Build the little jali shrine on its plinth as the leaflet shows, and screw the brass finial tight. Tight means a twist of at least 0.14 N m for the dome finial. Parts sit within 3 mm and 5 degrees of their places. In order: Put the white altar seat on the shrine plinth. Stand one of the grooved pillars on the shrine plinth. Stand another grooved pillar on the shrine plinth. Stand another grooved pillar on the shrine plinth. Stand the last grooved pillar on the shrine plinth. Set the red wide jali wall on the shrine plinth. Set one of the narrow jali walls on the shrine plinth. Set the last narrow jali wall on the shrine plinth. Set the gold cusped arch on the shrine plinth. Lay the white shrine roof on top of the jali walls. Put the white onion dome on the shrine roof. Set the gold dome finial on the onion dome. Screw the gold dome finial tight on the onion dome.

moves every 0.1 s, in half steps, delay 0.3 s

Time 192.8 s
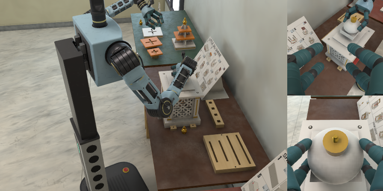C538 R547726595494566575600499509071t519457631i519545631m481547631r481454631e510705490 L517680659558558442429500429037t519527631i519473631m481473631r481527631e419672660

R499518499
hold
R498504496
hold
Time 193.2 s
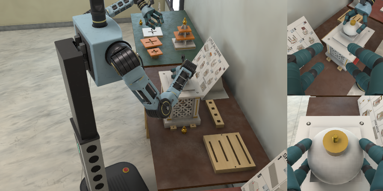C538 R547730595494566575600499509071t519457631i519545631m481547631r481454631e509705490 L517680659558558442429500429037t519527631i519473631m481473631r481527631e419672660

hold
R500502497t499519498i501470496m501468496r501530496
Rt500506500i500490500m500489500r500510500
R500500497t500499500i500501500m500501500r500499500
Rt500497500i500503500m500503500r500497500
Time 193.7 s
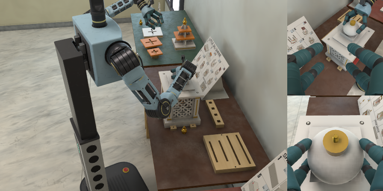C538 R547730595494566575600499509074t520456630i519546631m481548631r481453631e509705490 L517680659558558442429500429037t519527631i519473631m481473631r481527631e419672660

Rt500495500i500505500m500505500r500495500
Rt499485500i500513500m500513500r500487500
Rt499486500m500511500
Rt499492500i500507500m500505500r500494500
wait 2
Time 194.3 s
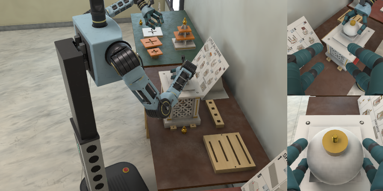C538 R547731595494566575600499509096t519443631i519556631m481558631r481443631e509705490 L517680660558558442429500429037t519527631i519473631m481473631r481527631e419672660

Rt500501500
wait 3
R498472496
R498444496
R498418496
R500406494t500507500i500495500m500494500r500506500
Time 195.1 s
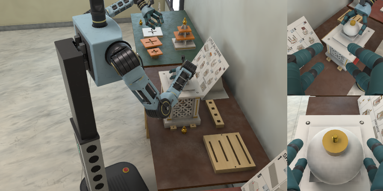C538 R547730595494566575600499509099t519442631i519558631m481558631r481442631e509705490 L517680659558558442429500429037t519527631i519473631m481473631r481527631e419672660

R501402487497494497500t500513500i500489500m500488500r500512500
R502406477494486495500t500513500i500489500m500488500
R504430460489474488500t500513500i500489500m500488500r500511500
R504456447486466485500t500513500i500489500m500488500r500511500
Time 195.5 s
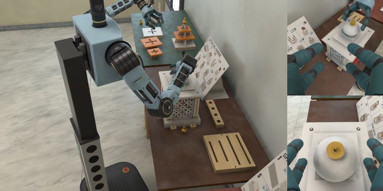C538 R547718594494566574600499509094t519446631i519556631m481556631r481445631e513703490 L517680659558557442429500429037t519527631i519473631m481473631r481527631e419672660

R505480437484460482500t500513500i500489500m500488500r500512500
R504490433482456481500t500512500i500489500m500488500r500511500
R504496433482456478500t500511500i500489500m500488500r500512500
R504498433482456478500t500505500i500488500m500488500r500512500
